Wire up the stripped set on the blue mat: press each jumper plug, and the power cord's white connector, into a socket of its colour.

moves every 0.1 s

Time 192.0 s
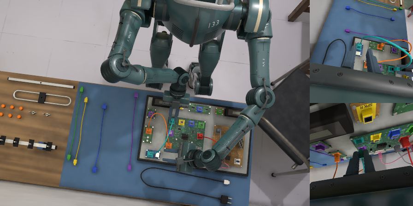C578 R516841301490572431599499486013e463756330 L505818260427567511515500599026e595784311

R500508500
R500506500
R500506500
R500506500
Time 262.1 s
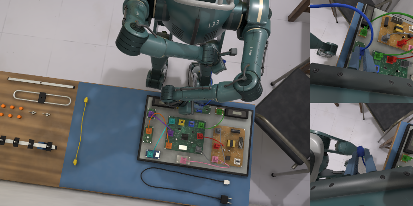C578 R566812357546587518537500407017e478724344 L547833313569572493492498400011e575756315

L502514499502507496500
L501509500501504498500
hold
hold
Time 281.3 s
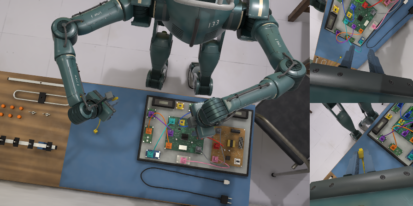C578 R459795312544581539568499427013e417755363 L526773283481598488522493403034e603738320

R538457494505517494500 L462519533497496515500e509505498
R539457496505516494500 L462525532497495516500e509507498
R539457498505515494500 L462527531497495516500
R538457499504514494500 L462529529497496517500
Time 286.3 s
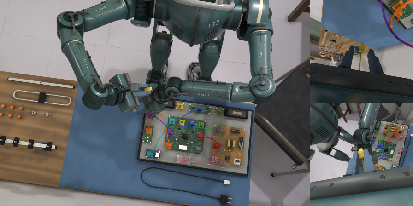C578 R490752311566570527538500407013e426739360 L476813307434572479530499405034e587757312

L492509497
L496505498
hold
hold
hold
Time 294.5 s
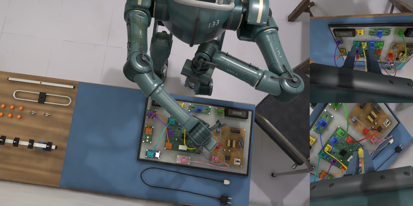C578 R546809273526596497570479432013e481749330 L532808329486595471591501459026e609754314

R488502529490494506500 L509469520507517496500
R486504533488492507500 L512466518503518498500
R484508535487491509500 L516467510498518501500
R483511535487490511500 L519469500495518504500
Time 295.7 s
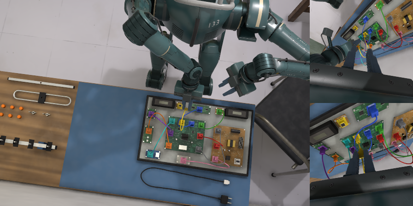C578 R529824310498585447596488476013e485718349 L562784318458590486537503407026e651768336

R491524516486495510500e516529476 L531479491498507499500
R493525514488495510500e516535474 L522478498
R496526510491496508500e514538475 L511485501
R498524506494497506500e511535480
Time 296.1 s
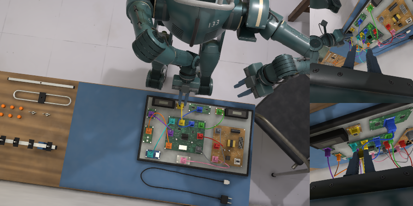C578 R526833316492575434599497484013e492732339 L571776316458590487531501405026e656767341

R499515502497499503500e506522488 L500500500500500500500
hold
hold
hold
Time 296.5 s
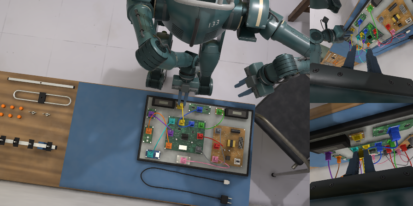C578 R525838317490571431599500486013e493737336 L572775316458590487531501405026e656767341

R499505501
R498510502501500500500e496512493
R499511502e494517491
R499510501e492516491
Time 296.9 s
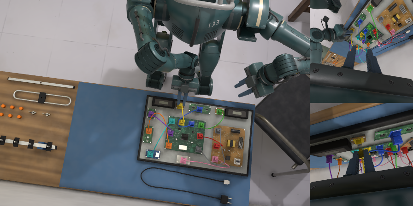C578 R525841318490572431599500486013e492741334 L572776316458590487531501405026e656767341

R500508501e495514493
R500506500e496512495
R500505500e494511495
R500506500e494513495
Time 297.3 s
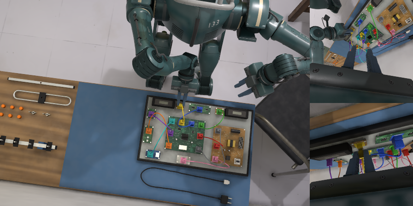C578 R525844318490572431599500486013e490746332 L572776316458590487531501405026e656767341

R500507499e494513495
R500509499e494514495
R500510499e491515494
R499512499e492516495
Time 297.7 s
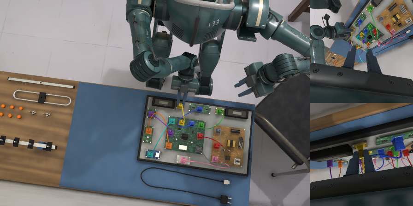C578 R525845318490571430599500486013e487751330 L572775316458590487531501405026e656767341

R499512499e492515495
R499513499e494515496
Re495512497
hold
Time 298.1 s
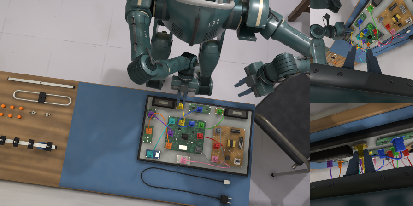C578 R525845318490570429599500486013e485755329 L572775316458590487531501405026e656767341

hold
hold
R500506499502500500500e493509497
R500501499501500500500e489512497
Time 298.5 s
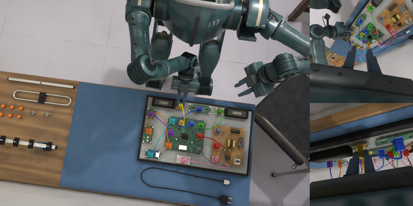C578 R525845318490570429599500486013e485756328 L572775316458590487531501405026e656767341

R500500499500500500500e490509497
R500499499
hold
hold
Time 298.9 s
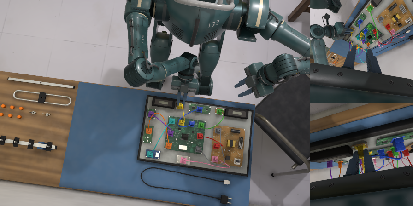C578 R525845318490570429599500486013e482758328 L572775316458590487531501405026e656767341

R500499499500500500513
hold
hold
hold
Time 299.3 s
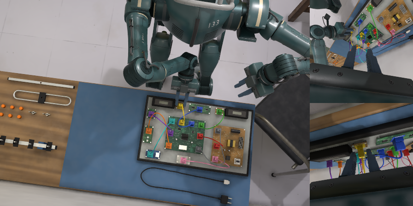C578 R525845318490570429599500486026e482758328 L572775316458590487531501405026e656767341

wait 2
R500499501
R501490505
R502479509
R502466511501500500500
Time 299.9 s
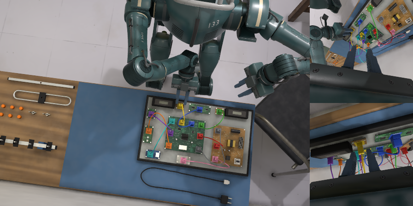C578 R525841320490570429599500486026e481755328 L572775316458590487531501405026e656767341

R502458510504500499500e485468510
R502455506510500499500
R502454502515500498500
R502453498517500497500
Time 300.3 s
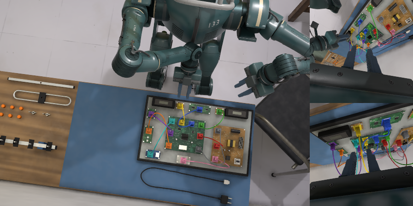C578 R526823322491578438599500486026e471742333 L572775316458590487531501405026e656767341

R502452496514500498500
R502451494504500500500e483476518
R501451493492500501500e496472518
R499452492485500502500
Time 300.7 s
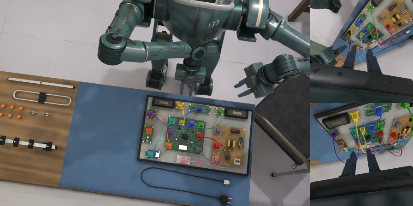C578 R527805320492584446599500486026e462732341 L572776316458590487531501405026e656767341

R496453493483501503500
R495454495487501502500
R496454498493500501500
R497460499497500500500
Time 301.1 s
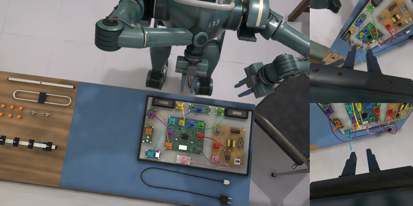C578 R525783318490570430599500486026e460723348 L572776316458590487531501405026e656767341

R498468500
R499482499e496493509
R500493500
hold
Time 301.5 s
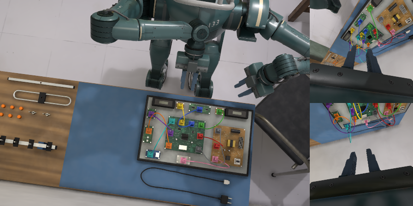C578 R525774318490570429599500486026e458720352 L572776316458590487531501405026e656767341

hold
B502500500
B510500500
R500501499 B525500499
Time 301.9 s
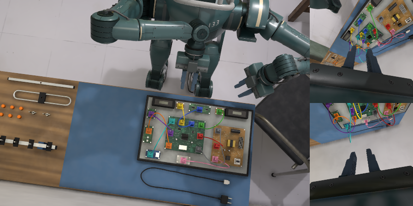C578 R525774317490569429599500486026e458720351 L571775315458590487531501405026e655767340

B537501499
B539501499
B529500499
hold
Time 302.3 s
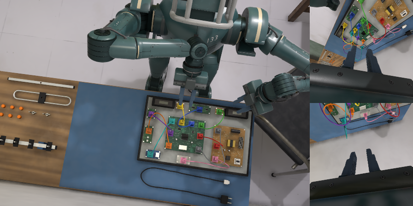C578 R523774303490570429599500485026e456720337 L570776301458590487531501405026e653767325

hold
hold
hold
hold
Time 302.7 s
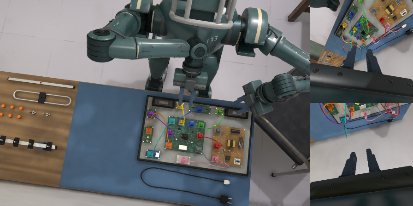C578 R522774302490570429599500485026e455720337 L569775300458590487530501405026e653767325

hold
hold
L500492494500501500503
L500485485499501498500
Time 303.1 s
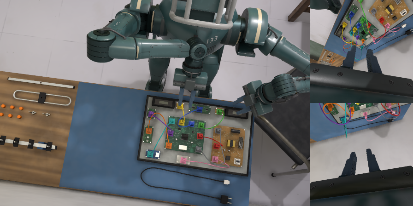C578 R522774302490570429599500485026e455720337 L569775300458590487530501405027e653767325

L500490472499503495500
L501502462499504491500
L503517456498505488500
L504527456498506485500
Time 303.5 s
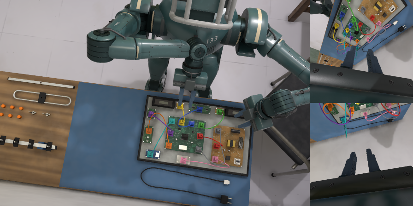C578 R522774302490570429599500485026e455720337 L570774285467594488525496403029e645765316

L504534458499507484500e482499484
L503536460499507483500e482494486
L504537461499507483500e480497485
L504538462499508483500e477503483
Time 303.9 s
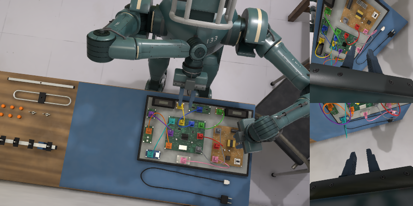C578 R522774302489570429599500485026e455720337 L571789268489599489513491401029e637764309

L504540462500509483500e475506483
L504541464500509483500
L503541465500508484500
L503541465500508484500
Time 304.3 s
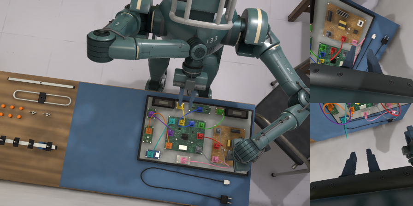C578 R522774302490570429599500485026e455721337 L572805253511599490499490401029e626767302

L503541466501508483500
L503542467501507483500
L502543469501507483500
L502542471502506484500
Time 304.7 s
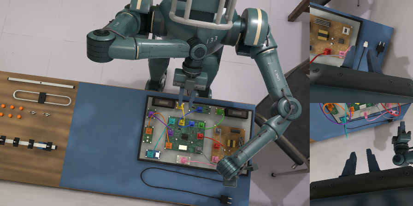C578 R522774302489570429599500485026e455721337 L574822240533594490487494401029e611772297

L501540477502505487500
L501538483501504490500
L501533489500503493500e477514498
L501526495500502495500e484510499
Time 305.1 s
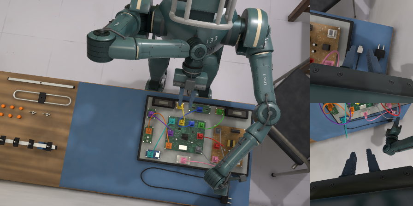C578 R522774302490570429599500485026e455721337 L574838232547588490481499402029e597779294

L500515498
L500506499500500499500
hold
hold
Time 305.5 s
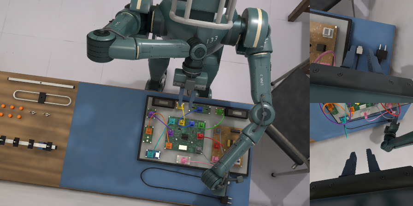C578 R522774302490570429599500485026e455720336 L574842231549587490480500402029e594781294

hold
hold
L500499501
hold
hold
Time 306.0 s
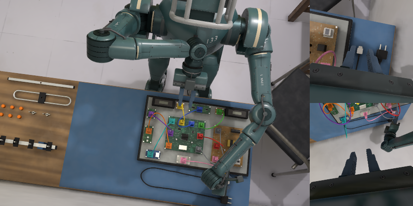C578 R522774302490570429599500485026e455720336 L574842232549587490480500402029e595781294

hold
L499508500500499500500
L499516500501497500500
L499521501
L500519500
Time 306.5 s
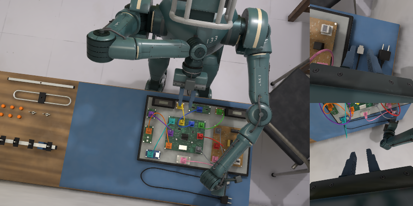C578 R522774302490570429599500485026e455720336 L574847232549587492483501401029e592784295

L500517500
L500514500
L500512500
L500509500
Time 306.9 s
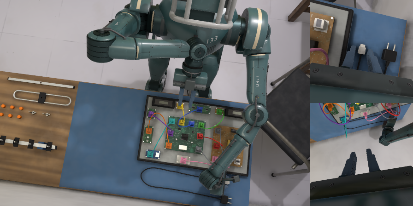C578 R522774302490570429599500485026e455720336 L574853232549587492483501401029e590787295

hold
hold
L500500500500499500500
hold
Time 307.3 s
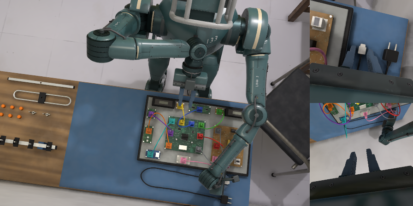C578 R522774302490570429599500485026e455720336 L574854232549587492483501402029e590788295

hold
L500500500500500500471
hold
hold
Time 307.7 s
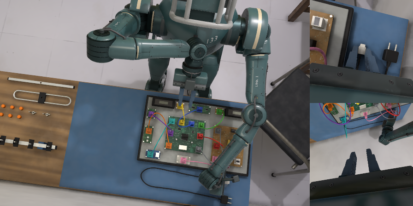C578 R522774302490570429599500485026e455720336 L574854232549587493484501401017e590788295

hold
hold
hold
L500490500499498500500
L500480500497495500500
